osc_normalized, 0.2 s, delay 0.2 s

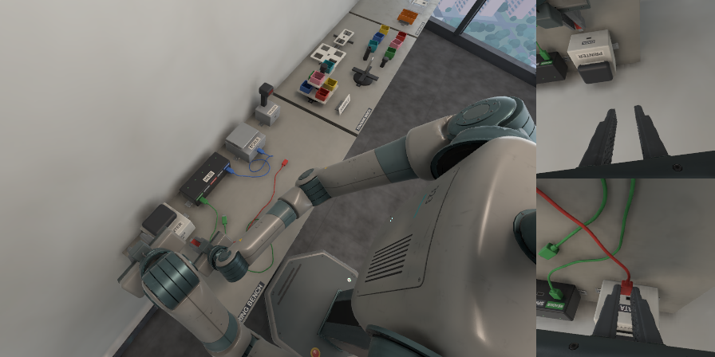R 562 156 54, 70 -1 -71, 0 100 -1, 17. L 588 254 310, 70 0 -71, -1 100 0, 30. Base. Camera 265 214 935, 23 -42 -88, -83 -55 4

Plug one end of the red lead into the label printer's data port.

[0.000, 0.000, 0.000, 0.000, 0.000, 0.000, 1.00, 0.000, 0.000, 0.000, 0.000, 0.000, 0.000, 0.54, 0.000, 0.000, 0.000]
